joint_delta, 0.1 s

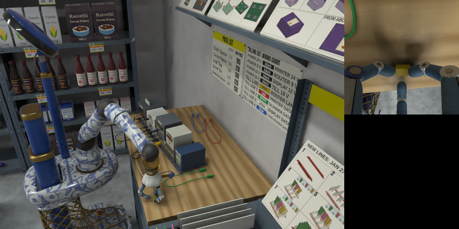R joints 57 34 -14 82 8 63 63, 274 -485 862, 0 -3 -100, -71 -71 2, 27, tips 0 -22 133, 19 11 132, -19 11 133. Torso joints 398. Base. Camera -40 -1381 1790, 37 80 -46, 90 -43 -2

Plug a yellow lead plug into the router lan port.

R488487498528487462558501t500500500i500500501m500499500 T501 B500500500
